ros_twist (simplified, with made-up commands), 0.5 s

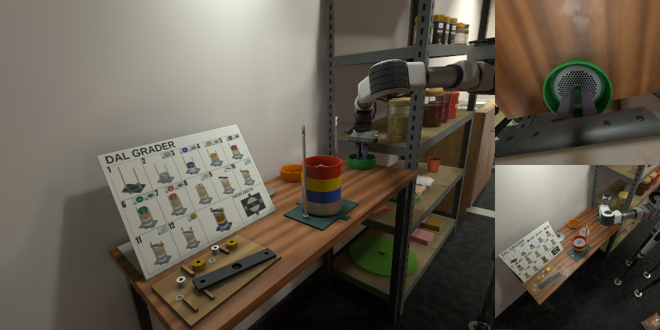R 616 -17 35, 0 1 -100, 99 -14 0, 15. Base. Camera 245 1148 407, 63 -72 -30, -77 -63 -9

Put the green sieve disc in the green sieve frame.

twist: {linear: {x: -0.001, y: -0.001, z: -0.016}, angular: {x: 0.00, y: 0.00, z: 0.00}}
gripper: {position: 0.000}
cmd_vel: {linear: {x: 0.000, y: 0.000}, angular: {z: 0.000}}
